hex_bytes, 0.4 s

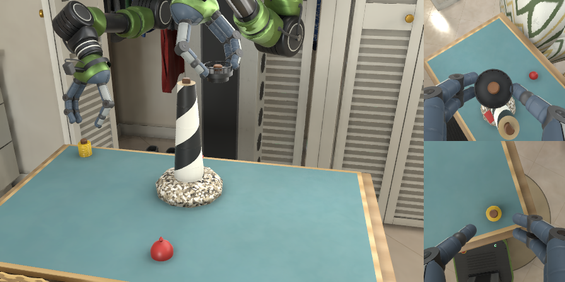R -299 401 962, -14 94 -31, -91 0 41, 49, tips 0 -34 145, 12 33 146, -12 33 146. L 8 214 755, 35 83 -44, -80 2 -59, 44, tips 0 30 145, 12 -30 147, -12 -31 147. Base. Camera 499, 0 43 90, 100 0 0

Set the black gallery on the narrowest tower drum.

8008008008008008009B08008008008008008008008008007DA83D7B97E67F3807C4B800800800800800800800800800800800800
